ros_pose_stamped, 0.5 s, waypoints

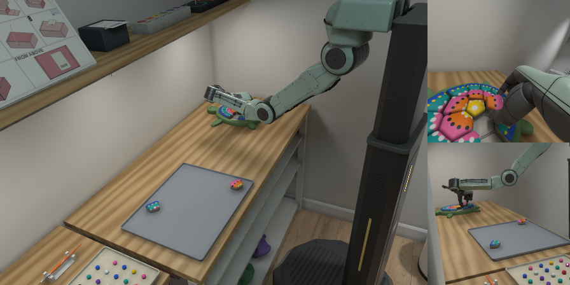R 659 -256 60, 5 -45 -89, -64 -70 32, 26, tips 19 24 149, 20 85 150, 8 54 76, -14 52 67. Base. Camera -294 1056 893, 57 -62 -53, -77 -63 -9
pose: {position: {x: 0.6589, y: -0.2559, z: 0.0600}, orientation: {x: 0.916, y: -0.327, z: 0.103, w: 0.209}}
gripper: {position: 0.0258}
thumb: {thumb_x: 0.0193, thumb_y: 0.0243, thumb_z: 0.1487}
index: {index_x: 0.0197, index_y: 0.0847, index_z: 0.1498}
middle: {middle_x: 0.0084, middle_y: 0.0539, middle_z: 0.0756}
ring: {ring_x: -0.0136, ring_y: 0.0516, ring_z: 0.0674}
base: {forward: 0.0000, left: 0.0000, turn_left: 0.000}

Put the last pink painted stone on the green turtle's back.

pose: {position: {x: 0.6592, y: -0.2556, z: 0.0459}, orientation: {x: 0.918, y: -0.324, z: 0.105, w: 0.205}}
gripper: {position: 0.0105}
thumb: {thumb_x: 0.0206, thumb_y: 0.0402, thumb_z: 0.1458}
index: {index_x: 0.0219, index_y: 0.0695, index_z: 0.1466}
middle: {middle_x: 0.0083, middle_y: 0.0540, middle_z: 0.0762}
ring: {ring_x: -0.0135, ring_y: 0.0507, ring_z: 0.0680}
base: {forward: 0.0001, left: 0.0000, turn_left: 0.000}
